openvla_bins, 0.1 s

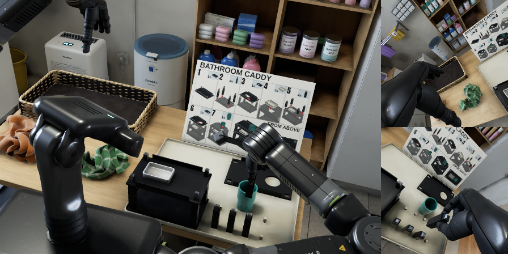R 166 132 1161, -6 80 59, 30 -55 78, 4, tips 15 33 124, 16 60 125, 7 44 64, -10 41 57, -22 41 51. L -231 -218 1064, -6 80 60, -23 57 -79, 96, tips 15 12 123, 21 -106 124, 4 -106 125, -13 -107 122, -28 -104 102. Base. Camera 996, 6 -80 -59

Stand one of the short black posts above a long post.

114 117 134 128 128 128 0 128 128 128 128 128 128 128 128 128 128 128 128 128 128 128 128 128 128 128 128 128 255 128 128 128 128 128 128 128 128 128 128 128 128 128 128 128 128 128 128
